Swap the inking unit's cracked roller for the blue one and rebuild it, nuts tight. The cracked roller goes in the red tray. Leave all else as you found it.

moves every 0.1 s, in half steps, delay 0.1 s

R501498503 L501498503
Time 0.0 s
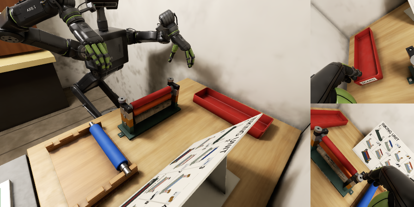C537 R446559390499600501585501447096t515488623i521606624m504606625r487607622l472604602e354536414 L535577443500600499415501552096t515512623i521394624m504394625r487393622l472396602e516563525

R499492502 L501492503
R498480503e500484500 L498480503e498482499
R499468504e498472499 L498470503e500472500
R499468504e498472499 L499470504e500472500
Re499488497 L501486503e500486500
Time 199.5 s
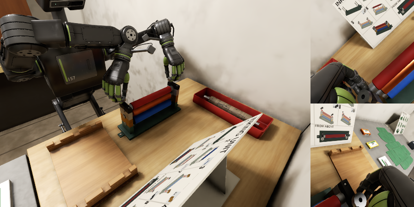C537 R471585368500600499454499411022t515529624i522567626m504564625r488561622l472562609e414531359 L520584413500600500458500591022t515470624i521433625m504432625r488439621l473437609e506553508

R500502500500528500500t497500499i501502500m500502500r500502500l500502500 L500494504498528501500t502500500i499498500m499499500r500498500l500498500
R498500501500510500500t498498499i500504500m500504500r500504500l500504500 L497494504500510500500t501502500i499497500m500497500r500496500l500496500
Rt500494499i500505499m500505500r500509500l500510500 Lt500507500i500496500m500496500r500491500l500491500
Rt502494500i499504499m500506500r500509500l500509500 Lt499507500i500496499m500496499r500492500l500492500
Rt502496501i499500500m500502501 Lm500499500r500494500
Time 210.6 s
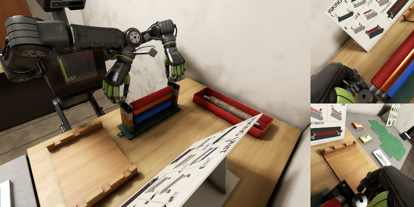C537 R470586368500600499461499408031t513525623i523573625m504570625r487568622l473570609e414530359 L521584413499600500451500587028t518472624i522429625m504428625r488432622l472430609e506553508

R496496500500398500500t502498501i499498500 L498496496501398497500t499504500i500502500m500502500r500498500l500497500
R496496500500390500500t501500501i499499500m500500501e433492441 L498496496502390499500t498504500r500498500
R496498500500386500500 L498498496500386500500t498504500
R496496500500386500500e429534421 L498498496501386497500i499500500e497428399
R496498500500388500500 L499498498502386499500t498501501e489432394
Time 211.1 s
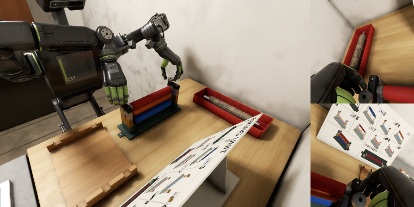C537 R470586368499600499555500416033t515522625i521571625m504571626r487572622l473573609e397528344 L521584412499600499400499510031t517476624i522430625m504430625r488429622l472426609e507539493

R496498497500388500500 L499498498502386499500
R496498497502392499500 L499498498502390499500m500499500
R497498499503400501500t500502500i500499500m500498500r500498500l500499500 L497500499502398499500t500499500i500501500m500501500r500501500l500501500e489480417
R498498501502422499500t500506500i500499500m500494500r500494500l500495500 L497498499502422499500t500494500i500505500m500504500r500505500l500505500e485480440
R497498499500454500500t500502500m500499500r500494500l500494500 L499498498499454498500r500505500
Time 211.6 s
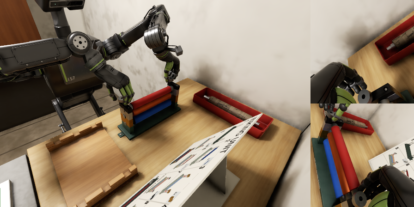C537 R470586368499600500600501504029t515525625i521571625m504568626r487569622l473571609e381545326 L521584412500600500441500419029t515475625i521431626m504431625r488431622l472428609e504527465

R496498502500490500500t501518495i500490498m500495498l500496500 L498498501500490500500t500499500i500501500m500501500r500505500l500506500
R496498502500518500500t504536485i499479494m501491496r500497500l500496500 L497498504500520500500t501487496i500508498m501503499r500504500
R496498502500550500500t507548471i499470488m501485494 L495498503500550500500t503472489i500515495m501507497r500502500
R499498503500580500500t508545473 L495496503498580501500t505461481i499522492m501510496e505506559
R500498504500600500500t507542476m500485494r500497500l500498500 L497496504498600501500t503465483i499521492m500510496
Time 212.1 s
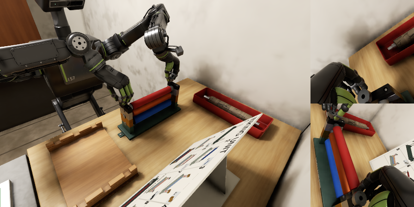C537 R469586368499600500597501477018t514534623i524568625m504566625r487564622l473565609e383541328 L521584412500600500422500438020t517468623i521433625m504433625r488436622l473434609e504527471

R502498504500610500500t507537480i496475491m500486495l500498500 L498496505498608501500t503464481i499524491m500512496
R504498503500614500500t509529486i495478493m501491497 L498496505500614500500t502467484i499522492m500511496e510546604
R503500501500614500500t511522491i495482495m501494498 L500496504500616500500t501472487i498519493m501510496
R503500498498614501500t510515495i496486496m501497499e576472579 L500496504500614500500t499477490i498515495m501508497
R503500498499612503500t508508498i497491498m501500500 L500496504498612501500t498483494i499512497m501505499
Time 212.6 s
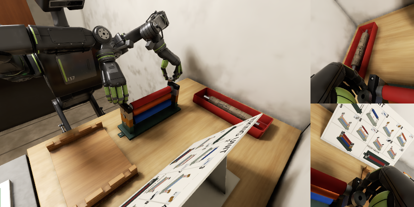C537 R469586368500600500531500405018t513532623i522568626m503562624r487561622l473563609e401529346 L520584412500600500406499534019t518467623i521433625m504433625r488436622l473434609e507541497

R504500498501610502500t506505499i498493499m501502501 L500496504498608501500t497489496i500509498m500504499e493572575
R503502496500604500500t505503499i499495499m501503501 L501496502500604500500t496490497
R503502496500596500500t503503499i500497499 L500496500500596500500t497493498i500507498m500503499
R501502497501568502500t501502500i500499500m500499500e536510540 L501496502498568501500t500497499i500502499m500501499
R499502498501536502500t500501500i501502500m499500499r500501500l500501500 L499496503497536499500t502500500i500498500m500499500r500499500l500499500
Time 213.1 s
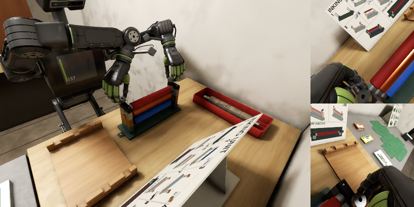C537 R471586368500600500448500414023t515528624i521568625m504565625r487561622l473563609e415531360 L521584413500600500464500593022t517469624i521432625m504432625r488436622l473434609e506554508

R497500499500514500500t500499500i500504500m499502499r500504500l500504500 L499496503497514499500t501502499i499496500m500496500r500496500l500496500
R497500499t501497500i500506500m500504500r500506500l500506500 L498496501t500504500i499496500m500495500r500495500l500495500
Rt501495500i500503500m500505501r500509500l500509500 Lm500497500
R497498499t501495500i500499500l500506500 Lt499504500i500499500m500501500r500496500l500496500
R497498499500498500500t500498500 L497496499500498500500t498504500i501502500
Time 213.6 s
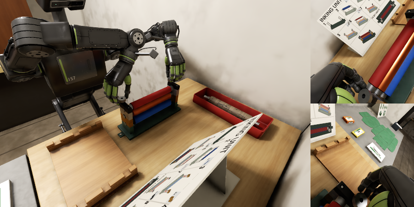C537 R471587368500600500443499418033t515523624i521572626m504570625r487570622l473572609e415531361 L521584413500600499470501595031t518473623i520427625m504428625r488430622l473428609e506555509

R496498500500484500500 L497496499500486500500t498503501
R496498500500466500500e488500482 L496498497502466499500t498502501
R494498501500438500500 L495498496502438499500
R496498500500416500500 L496498497502414499500
R496496500500400500500e443476454 L496498497502400499500
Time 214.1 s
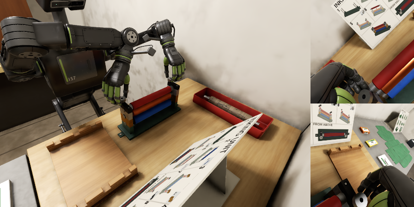C537 R470587368499600499474499403033t515523624i521571626m504571626r487572622l473573609e412531357 L521584413500600500440500580032t516477624i521429625m504430625r488429622l473427609e506553507

R496496500502392499500 L498498496499392498500
R496496500500388500500 L498498496499386498500
R495498498500388500500e430532422 L498498496502386499500e498428401
R495496498500388500500 L499498498502386499500e489430397
R495498498500388500500 L499498498502386499500
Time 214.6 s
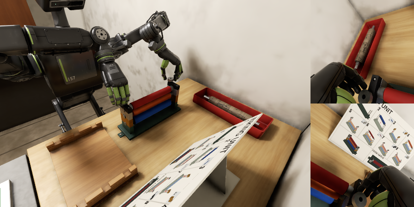C537 R470586368499600500568500426033t515523624i521571626m504571626r487572622l473573609e395531340 L521584412499600500400499493032t515477624i521429625m504430625r488429622l473427609e507536488

R496496500500390500500 L500498500502390499500e488466404
R497498499500398500500 L500500500502396499500
R499498498502416499500t500505500i500499500m500494500r500494500l500495500 L497498499501416497500t500495500i500505500m500504500r500505500l500504500e488482436
R498498501502448499500 L499498498500448500500
R496496502502482499500t500505500l500496500 L498496501500482500500t500495500i499500500m500504500r500505500l500504500
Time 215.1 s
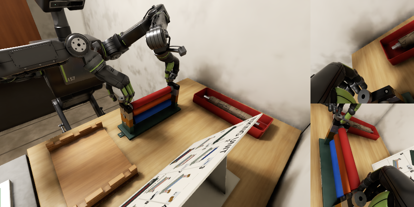C537 R470586368500600500600500506029t515525624i521571626m504568626r487568622l473570609e381545326 L521584412500600500443500418028t515474624i521431626m504431625r488431622l473429609e504527466

R496498502500514500500t501510497i500493498m501497498r500496499l500496500 L496498502500514500500t500490497i499506498m500502499r500504500l500505500
R496498502501544502500t503529489i499482495m501492496 L495498503500544500500t503472489i499516495m501507497
R497500504501574502500t506541478i499474491m501487494 L495498503498574501500t504460480i499524492m501511496e504502553
R499498503500596500500t508547471i499470488m501484493 L497496504498596501500t505457476i499527489m501512495
R499498503498608501500t506540477i499473490m501486494 L498496505498608501500t505456474i500530488m501513495
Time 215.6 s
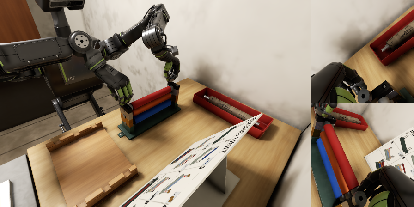C537 R469586368499600500593501462019t515533623i525569625m504565624r487563621l473565609e385538330 L521584412499600500413499450020t517468623i519432625m504433624r488436622l473434609e505528475

R504498503498614501500t505535482i496476492m501489496 L500496504500612500500i501531487m501515494r500503500l500503500e511544602
R504500500498614501500t508531484i492479492m500491497 L499496503498612501500t501462479i505528490m501513495
R503500496500614500500t508527488i494481494m500493498 L498496501498614501500t497467484i505524492m501509497
R502500495500612500500t508520492i496485495m501495498e570478578 L499496498498612501500t495474489i501520494m501507498e498576592
R501502493500610500500t506512496i497489497m501498499 L499496498500608500500t498482494i498515496m500505499
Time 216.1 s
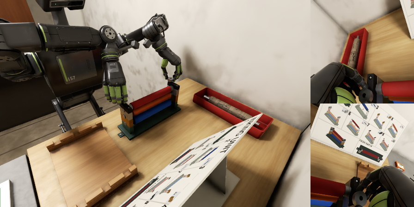C537 R470586369500600500515500401019t514532623i523569625m503564624r487563621l473565609e404528349 L520584413500600500413500550019t516468623i522432625m504434625r488439622l473437609e507544501

R499502494501606502500t504505498i497493498m501500500 L499496498500604500500t498490497i499510498m500503499
R499502494501600502500t503504499i498495499m501501500 L497498499499598503500t500495499i499507499m500502500
R498502496501572502500t500503499i500498500 L497496499498572501500t500497499i500503499m500501499
R496500497501540502500t499502500i501501500m499500500r500501500l500501500e521506525 L496496500498540501500t501499500i501499500m500499500r500499500l500499500
R495500498500504500500t499500500i502504500m499502500r500503500l500503500 L496496500500504500500t500500499i501496500m500497500r500497500l500497500
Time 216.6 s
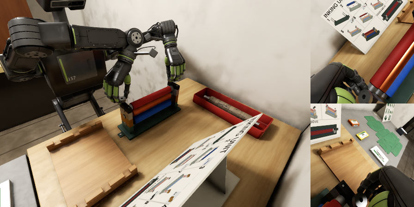C537 R470587368500600500445500416024t515528623i522568625m504565624r487563621l473565609e415531360 L521584413500600499468501595023t514471624i522432626m503433625r488439622l473437609e506555509

R496500500500476500500t500498500i501506500m499504500r500505500l500505500e494502489 L496498497500476500500t500502499i500495500m500495500r500495500l500495500e497490499
R496498500500446500500i501502500 L496498497502446499500t501507500i499495500m501494500r500490500l500490500
R496498497500420500500i500498500m500502500 L496498497502418499500t501507500i499500499m501498500r500492500l500492500
R496496500500402500500t500500499e446478457 L497498499502402499500t501504501i499502500
R496496500500392500500 L499498498501392497500e511446437
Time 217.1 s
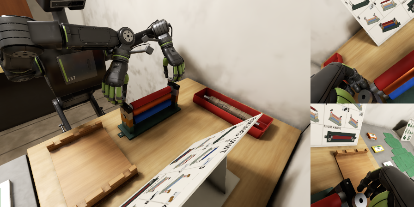C537 R470587368499600500497500400029t515525623i523570625m503569624r487568621l473570609e407528352 L521584413499600500423499564035t515478624i521428625m504428625r488429622l473427610e507547504

R496496500500388500500 L498498496501388497500t500499500
R496498500500386500500t500498500i499500500m501501500r500503500l500503500 L498498496499386498500t500499500e501432403
R496498500500386500500t500497501e427544422 L501498497500384500500e489426397
R496496500502388499500 L499498498502384499500
R496496497502390499500i499501500m500501501 L497496499502388499500
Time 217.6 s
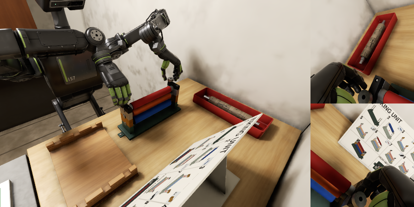C537 R470586368499600500585500447032t515523623i522571625m504570624r487571621l473573609e388536333 L521584412499600499406499466033t515477624i521429626m504429625r488428622l473426609e506531479

R497498499500396500500 L497498499502396499500e491478414
R498498501500410500500t500503501i499501501m500496501r500496500l500495500 L500498500502410499500t500496500i500506500m500504500r500505500l500504500e485478431
R498496501502440499500i500501500 L500498500502440499500
Rt500504500m500495500r500496500l500495500 Lt500496500i500501499m500504500r500505500l500504500
R496498502500508500500i500497499m500499499r500497500 L496498502500508500500t500499500i500503499m499500500r500505500l500506500
